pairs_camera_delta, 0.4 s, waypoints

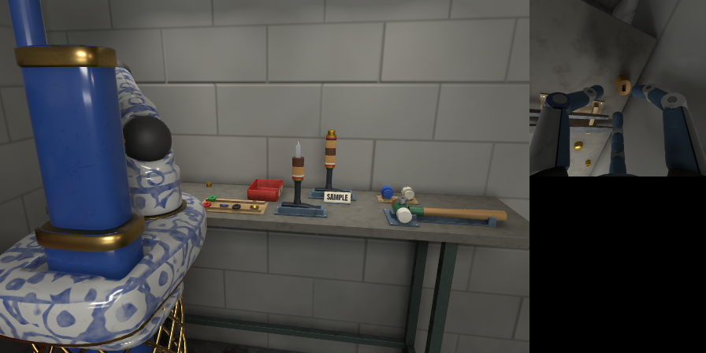R -607 -44 1415, 5 86 50, 33 -49 81, 47, tips 0 -32 146, 27 16 147, -27 16 146. Base. Camera 431, -1 -96 -28

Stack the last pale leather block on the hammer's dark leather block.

position x=+2 y=-2 z=+9 rotation rx=+0.6 ry=+0.1 rz=-0.1 thumb thumb_x=+0 thumb_y=+0 thumb_z=+0 index index_x=-1 index_y=+0 index_z=+0 middle middle_x=+0 middle_y=+0 middle_z=+0 | base forward=+0 left=+0 turn_left=+0.0
